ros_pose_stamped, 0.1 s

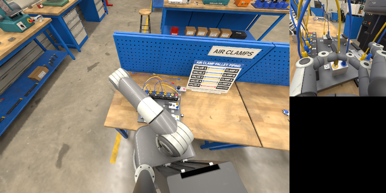R 458 62 116, -62 -77 -16, -79 61 6, 0, tips 0 -12 158, 30 95 177, 0 6 161, -30 95 176. Base. Camera 7 144 890, 51 -10 -85, -19 -98 0
pose: {position: {x: 0.4584, y: 0.0617, z: 0.1163}, orientation: {x: 0.352, y: -0.675, z: 0.262, w: 0.593}}
gripper: {position: 0.0000}
thumb: {thumb_x: 0.0000, thumb_y: -0.0121, thumb_z: 0.1583}
index: {index_x: 0.0303, index_y: 0.0947, index_z: 0.1765}
middle: {middle_x: 0.0000, middle_y: 0.0058, middle_z: 0.1614}
ring: {ring_x: -0.0303, ring_y: 0.0947, ring_z: 0.1764}
base: {forward: 0.0000, left: 0.0000, turn_left: 0.000}

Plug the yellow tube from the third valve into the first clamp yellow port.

pose: {position: {x: 0.4558, y: 0.0583, z: 0.1101}, orientation: {x: 0.353, y: -0.677, z: 0.261, w: 0.591}}
thumb: {thumb_x: 0.0000, thumb_y: 0.0003, thumb_z: 0.1500}
index: {index_x: 0.0303, index_y: 0.0944, index_z: 0.1767}
middle: {middle_x: 0.0000, middle_y: -0.0161, middle_z: 0.1461}
ring: {ring_x: -0.0303, ring_y: 0.0946, ring_z: 0.1765}
